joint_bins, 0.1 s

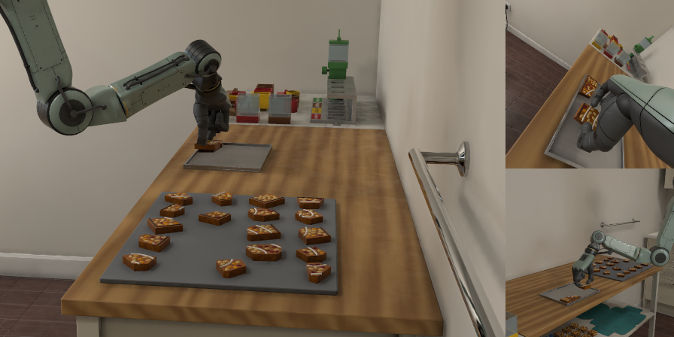R joints -23 11 101 26 -86 -44, 515 291 47, 0 -1 -100, 34 94 -1, 25, tips 22 26 129, 22 85 131, 8 54 76, -13 52 67. Torso joints 685. Base. Camera 331 -1644 513, 15 95 -26, 99 -15 1

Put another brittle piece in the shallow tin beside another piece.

124 133 120 129 129 123 21 128 128 128 128 128 128 128 128 128 128 128 128 128 128 128 128
